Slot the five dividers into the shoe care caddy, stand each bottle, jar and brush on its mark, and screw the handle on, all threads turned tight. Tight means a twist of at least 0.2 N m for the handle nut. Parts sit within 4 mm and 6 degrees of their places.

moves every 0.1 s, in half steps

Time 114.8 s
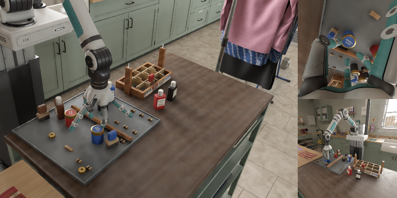C535 R469672461500600501455499589055t500464647i612464629m521529646r479529646l388464630e415541515

R490520487
R496514495
hold
R498500501
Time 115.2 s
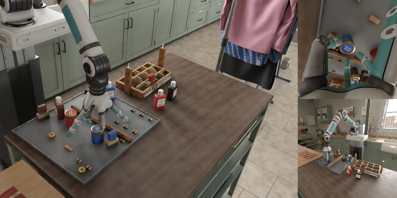C535 R468676459499600500456500590055t500464647i612464629m521529646r479529646l388464630e416544513

hold
hold
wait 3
R499500503
hold
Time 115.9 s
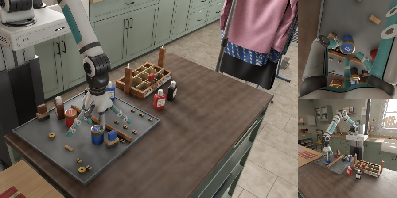C535 R468676459500600500456500590055t500464647i612464629m521529646r479529646l388464630e416544513

R499498503
hold
hold
R497506499
R497514499501502497500
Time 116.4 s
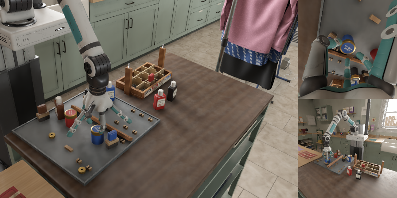C535 R468677460500600500456500590055t500464647i612464629m521529646r479529646l388464630e416544513

R497522499
R496524502t500502500m499499500r501499500l499500499
R498518501t500505500m498496500r503497500
R498506501t500505500
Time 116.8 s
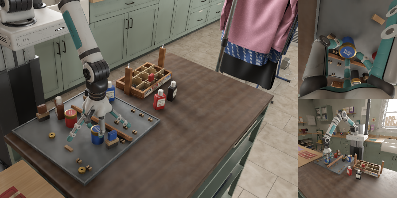C535 R468682459501600500457500590052t500466647i612464629m520528646r480528646l389464631e417547511

Rt500505500m497496500r503497500
Rt500505500m497496500r502496500l498499498
Rt500501500m500501500r502496500
Rt500503498m498498499r501499499
R498498501t500508496i498501502m496494497r504495497l501500501
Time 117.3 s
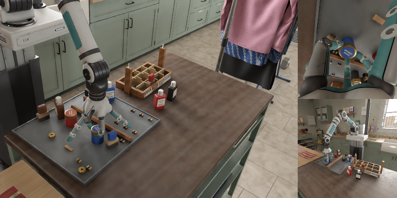C535 R468682460501600500457500590046t500469647i612464629m519526647r482525647l388464630e417547511

R499484503t500513494i495501504m493490495r506492495l504501504
R502466510t500514494i494502505m493490495r507491495l507502506
R514446535500498500500i494502505r506491496l507502506
R525432561500494500500i494502505l506502505
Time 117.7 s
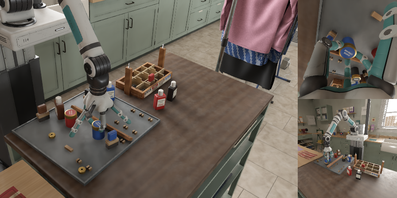C535 R470676463501600500456500590043t500471646i607465634m518525646r483524646l394465635e416542515

R533428582500494500500i494502504l506502504
R538432595500494500500i494502504
R541438602500494500500i494502504l503501502
R542444604500494500500i494502504l505502503
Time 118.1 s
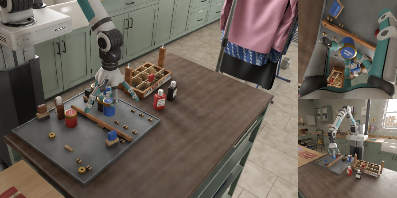C535 R478661483501600499452501588043t500471646i600468639m518525646r483524646l400467640e415532528

R542450604503492501500i494502504l506502504
R545452605503492501500i494502504
R545454605502494499500i494502503l503501502
R545456607502494499500i495502503r507492496
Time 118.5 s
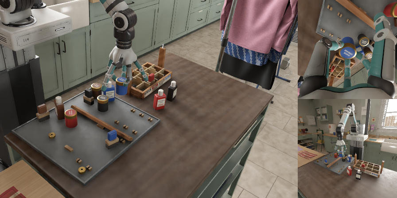C535 R488651506500600500447500585043t500471646i593470644m518525646r483524646l406469643e414526541

R544462607502492499500
R544466609500492500500
R544468609500492500500
R547470610502492499500
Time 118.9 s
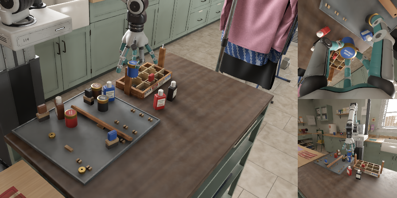C535 R497644527500600499443501582044t500471646i590471645m518525646r483525646l406470644e415524551

R545476611502494499500
R545482611502494499500
R545488611502492499500
R545494611502492499500
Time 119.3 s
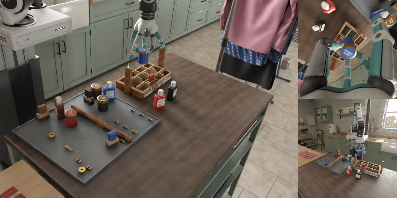C535 R508640555500600500438500578044t500471646i589471645m518525646r483525646l406470644e420526560

R548502612502492499500
R547512610502492499500
R544528607502492499500
R540542603501494497500
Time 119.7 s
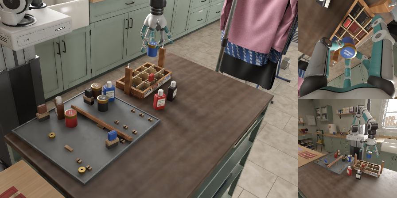C535 R519643580500600500433500575044t500471646i589471645m518525646r483525646l406470644e428534570

R534564590501494497500
R529582572
R519584546502498499500
R508572525
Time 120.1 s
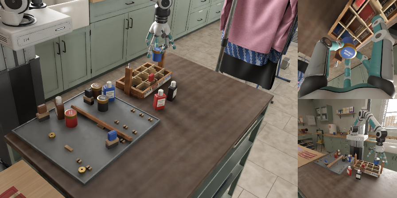C535 R526660596500600500431500572044t500471646i589471645m518525646r483525646l406470644e438547578

R500552506
R498534501499498498500
R497518499
R498510501
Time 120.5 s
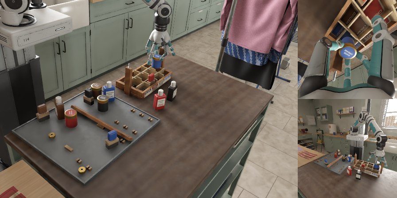C535 R526669597500600500430500572044t500471646i589471645m518525646r483525646l406470644e441552579

hold
hold
Rt500512495m492490495r506491496l500500499
hold
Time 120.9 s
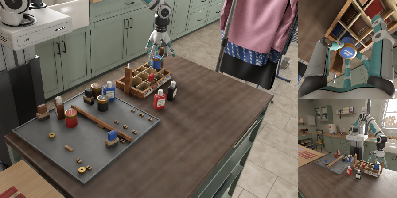C535 R527670598500600500430500572043t500471646i589471645m518525646r483525646l407470644e441553579

Rl501500500
Rl504501502
R495496498
hold
hold
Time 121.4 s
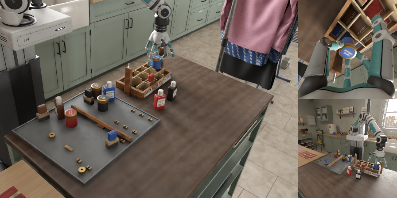C535 R526670597500600500430500572043t500471646i589471645m518525646r483525646l410471645e441552579

hold
R497506499
R497516499
R496526500
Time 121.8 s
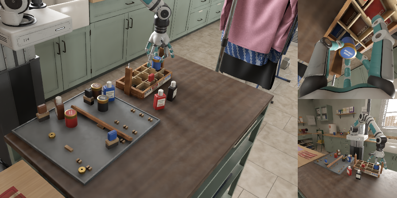C535 R526672597500600500430500572043t500471646i589471645m518525646r483525646l411471645e442554579

R496532500
R497532499
R498526501
R497516499
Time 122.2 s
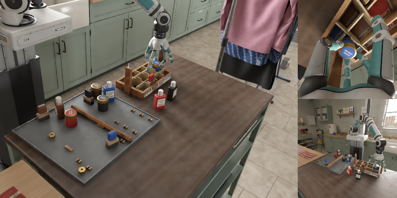C535 R526679597500600500430500572043t500471646i589471645m518525646r483525646l411471645e444558580

R497508499t500509496m494492496r505494497
Rt500503499m498497499r502498499
Rt500499500m500501500r500501500
Rm500501500
Rm500501500r499501500
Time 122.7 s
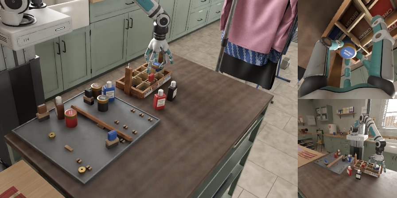C535 R526680597500600500430500572047t500469646i589471645m519526646r482526646l411471645e444558580

Rt500499500m501501500
R496496500t500497500m502502500r498502500
Rt500496500m502503500r498502500
Ri503499499m501501500l497499499
R498496501t500498500i513496492m501501500l487496492
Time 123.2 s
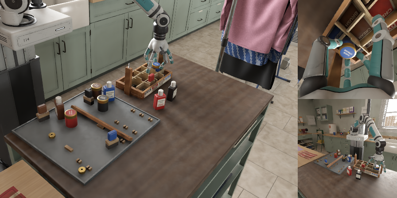C535 R526680597500600500430500572053t500466647i592471645m521528646r480528646l409470645e444558580

R498482501i516494489l484495490
R495464498t500499500i515495489r499501500l484495489
R488442486502504499500i511496491l488496491
R475428469501510502500i507498494l493498494
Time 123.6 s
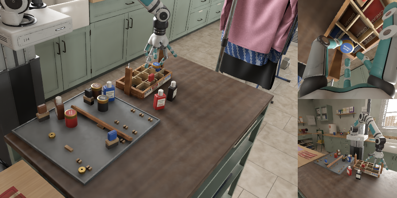C535 R525671595501600501432500573055t500464647i608465633m521529646r479529646l390464632e442553579

R458422446500518500500i505498496l496499496
R446426425500524500500i503499498
R437436413501526502500
R433446409501528502500l498499498
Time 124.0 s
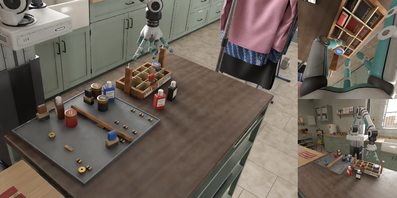C535 R513657579500600501446499584055t500464647i613463629m521529646r479529646l391465633e431537571

R431456405498530501500
R428462402498530501500
R427470400499532503500l496499496
R427476400499532503500
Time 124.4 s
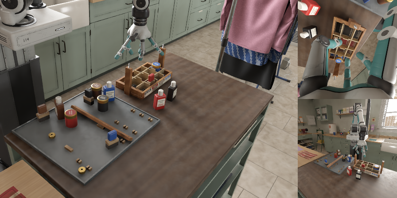C535 R499649557501600501468500595055t500464647i612463630m521529646r479529646l391465633e418525562

R427484400500532500500i500500499
R424492399500532500500l498499498
R426500398499530503500i501500499
R427510400499530503500
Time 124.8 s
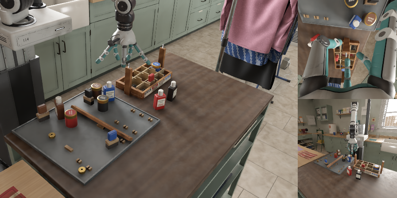C535 R483648535500600501491499600055t500464647i610464632m521529646r479529646l392465633e408520554

R428526402498530501500i502499498l496499496
R430542408498530501500i504499496
R441562418498526501500i503499497
R451578432498522501500
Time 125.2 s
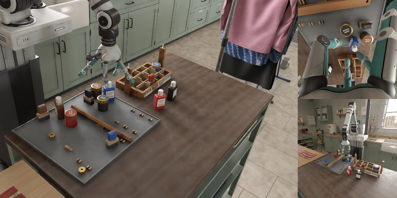C535 R470660516500600501512499599055t500464647i611464631m521529646r479529646l392465633e407520545

R466580453498514501500i503499497
R479570474498508501500
R487550490
R495534498
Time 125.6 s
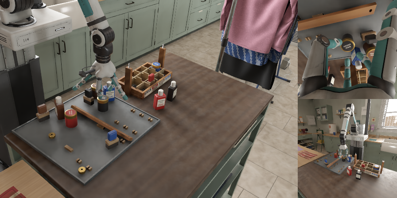C535 R466673511500600500517500598055t500464647i611464631m521529646r479529646l392465633e414527538

R496520500
R497512499
hold
hold
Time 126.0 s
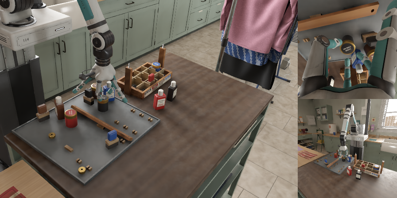C535 R466676511500600500517500598055t500464647i611464631m521529646r479529646l392465633e416528537

hold
R498506501
R498514501
R498522501
R498524501t500502500i501499498m499499500l495498496
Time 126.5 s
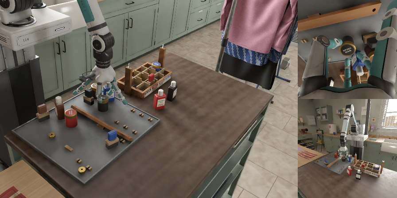C535 R466679511500600500517500598055t500464647i611464631m521529646r479529646l392465633e418530536

R498518501t500505500m497496500r502497500
R497506499
R497500499t500505500i503499497m497496500r502497500
Rt500505500m497496500r502497500
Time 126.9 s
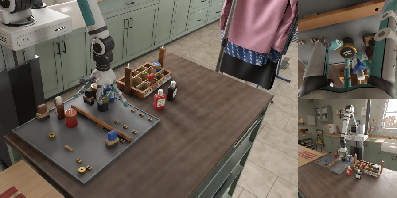C535 R466682511500600500517500598048t500469647i609464633m519526647r481526646l388463629e419532535

Rt500499500m500499500r502497501
Rt500499500r502497501
R497496499t500505498m498497498r501499499
R497482499t500511496i501500499m495493497r503496497l504501503
R497462499t500515494i498501502m492490495r505493495l506502505
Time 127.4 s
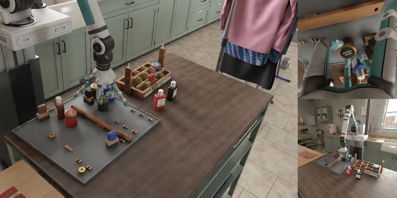C535 R466681511500600500517500598045t500470647i609464632m518525647r482525647l388463630e419531536

R498434501501504497500t500515494i495502504m492489495r506491495l506502505
R500414506502510499500i494502505l506502505
R510400520500528500500t500513494i495502504l506502505
R522396534500550500500i494502504r507491496l506502504
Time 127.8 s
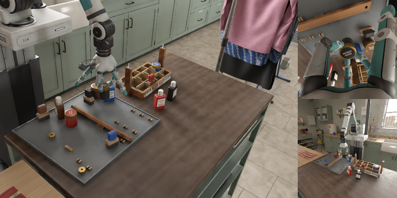C535 R467666512501600500524500597044t500472646i604466637m517525646r482525646l395466635e409522542

R532402547500568500500i497501502l506502504
R537410554501580502500i497501502l506502504
R540420555501586502500i496501503l506502504
R540430555502588499500l507502504
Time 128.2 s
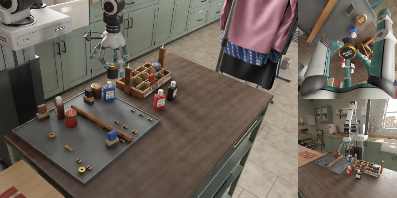C535 R476644524500600499576500565044t500472646i599468641m518525647r482525646l403468641e401516551

R539442558502586499500i498501501l507502504
R539450558502586499500i502500499l506502503
R540458557500588500500
R540468557500588500500
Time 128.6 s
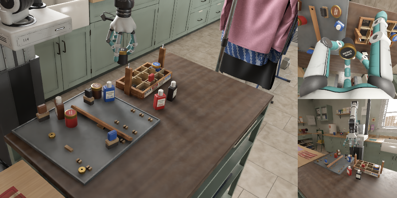C535 R485633537500600499600500505044t500472646i597469642m518525647r482525646l410470645e400515556

R539478558502588499500
R539494558501588497500
R539508558501588497500
R536532552502580499500
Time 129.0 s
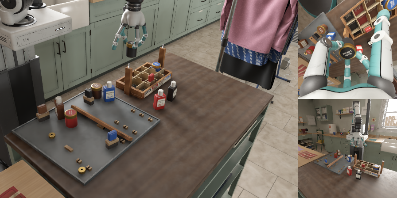C535 R494632550500600499582500442044t500472646i599468641m518525647r482525646l411471645e406518559

R531558544500566500500
R519586531500548500500
R509606518501528497500
R500610506501514497500
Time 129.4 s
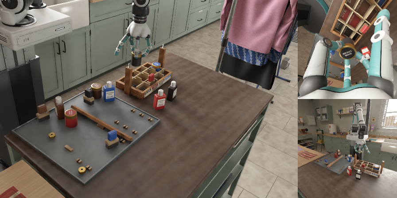C535 R499650558499600499554500416044t500472646i599468641m518525647r482525646l411471645e418525561

R496600502
R496574500
R496548500
R496526500
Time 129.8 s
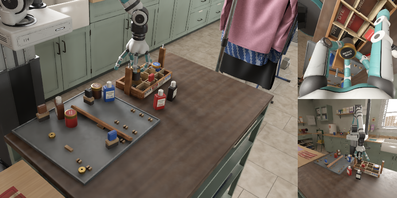C535 R499666558499600499553500415044t500472646i599468641m518525647r482525646l411471645e427532561

R496516500
R497506499
hold
hold
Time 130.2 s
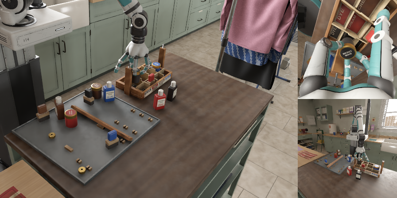C535 R499670558500600500553500415044t500472646i599468641m518525647r482525646l411471645e428534561

R497498499
R497506499
R497514499
R496526500
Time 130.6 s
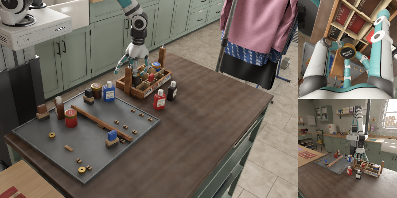C535 R499672558500600500553500415044t500472646i599468641m518525647r482525646l411471645e429535561

R496534500
R497532499
R497526499
R496516500
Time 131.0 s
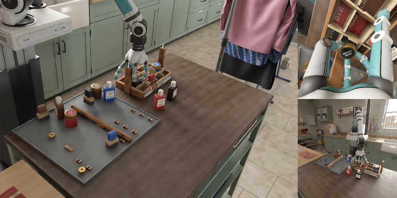C535 R499680558499600500553500415044t500472646i599468641m518525647r482525646l411471645e433539561

R496508500t500509496m494492496r505492496
Rt500503499m498497499r502497499
R497498499t500499500m501500500r500501500
Rm501501500r500501500
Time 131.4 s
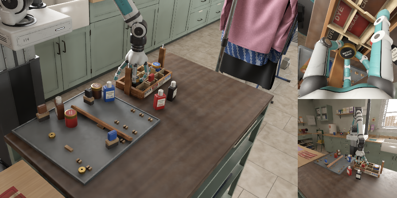C535 R499680558499600499553500415046t500470647i599468641m518526647r481526646l411471645e434539561

Rr500501500
Rt500499500m500501500r500501500
Rt500497500m502502500r498502500
Rt500496500m502503500r498503500
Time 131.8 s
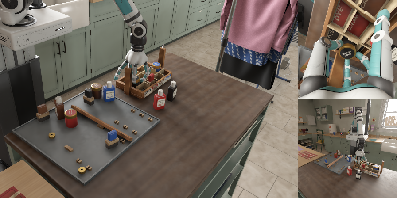C535 R499680558499600499553500415051t500468647i599468641m519527647r480528646l411471645e434539561

hold
R496496500t500498500i506498495r499501500l489497494
R496482500t500498500i505498496l485495491
R497462499i510497492l484495490
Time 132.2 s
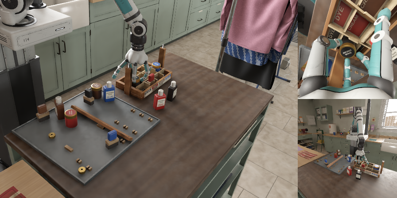C535 R499678558500600499553500415055t500465647i601468640m521529647r479529646l400467639e433538561

R497428499i509497493l488496491
R496400500502500499500l491497493
R497396499l494498495
R494410496i504498496
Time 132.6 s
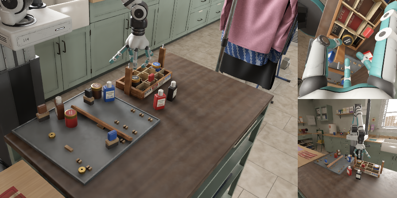C535 R499658557500600500553500415056t500464647i609465633m521529647r479529646l388464630e423529561

R481432480i504498496l499500499
R466452458500502500500
R444470430500504500500i504499496l499500499
R425486412500504500500
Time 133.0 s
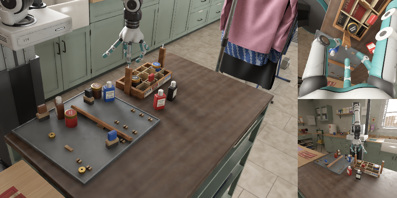C535 R490649546501600500551500414056t500464647i611464631m521529647r479529646l389464631e413522558

R417500402500504500500
R416508400498504501500i503499497
R417516402499504503500
R417522402
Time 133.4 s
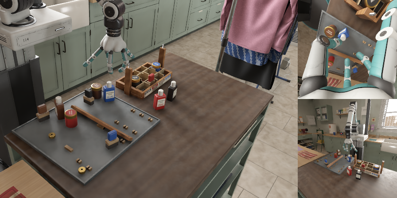C535 R473652524500600501549501413056t500464647i611464631m521529647r479529646l389464631e404518550

R417526402498504501500
R420530403498504501500
R420534403498504501500
R420540403498504501500
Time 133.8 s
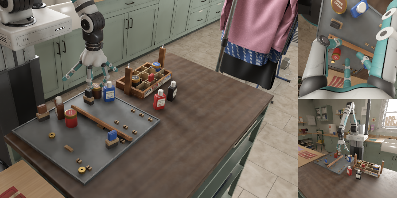C535 R456659503500600501546500411056t500464647i611464630m521529647r479529646l389464631e401518541

R421544407498504501500
R425548410498504501500
R436550422
R450548440498502501500
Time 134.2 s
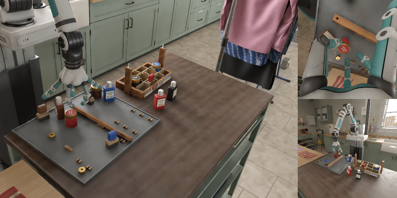C535 R441670485500600501544501410056t500464647i611464630m521529647r479529646l389464631e400523529

R468538463
R484528481
R493520492
R497512497
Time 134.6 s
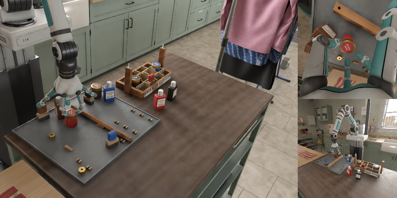C535 R438676481500600500544500410056t500464647i611464630m521529647r479529646l389464631e402527522

hold
hold
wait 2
R498500501
hold
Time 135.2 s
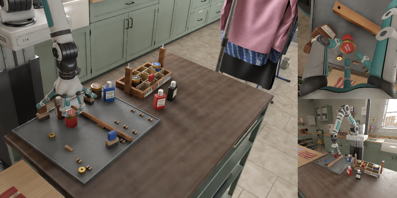C535 R438676481500600500544500410056t500464647i611464630m521529647r479529646l389464631e402527522

R499500503
hold
hold
hold
R497506499
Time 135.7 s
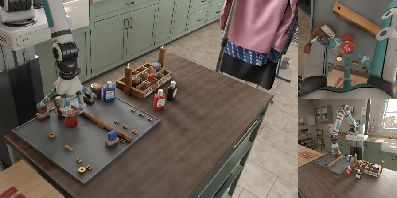C535 R438676481500600500544500410056t500464647i611464630m521529647r479529646l389464631e402527522

R497516499
R498528501
R498534501t500502500i501500499m499498500r501499500
R498524501t500505500m497495500r503496500
